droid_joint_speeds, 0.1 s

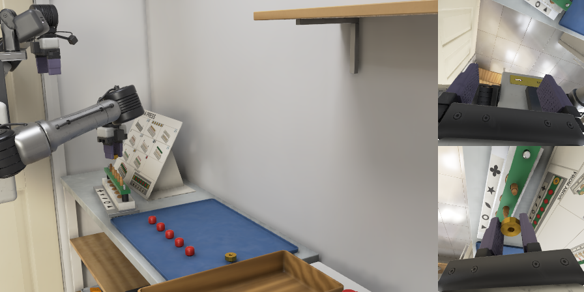R joints 103 -2 -103 78 106 -80 -27, 504 118 155, -1 -1 -100, 97 25 -1, 28. L joints 132 38 -78 112 138 -109 86, 309 140 468, 0 0 -100, 0 -100 0, 94. Torso joints 291. Base. Camera -292 -1592 596, 58 78 -22, 80 -60 -3

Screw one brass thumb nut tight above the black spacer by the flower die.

[-0.07, -0.67, -0.10, -0.98, 0.17, -0.04, -0.43, 0.99, 0.00, 0.00, 0.00, 0.01, 0.00, 0.01, 0.00, 0.00, 0.002, 0.000, 0.000, 0.00]
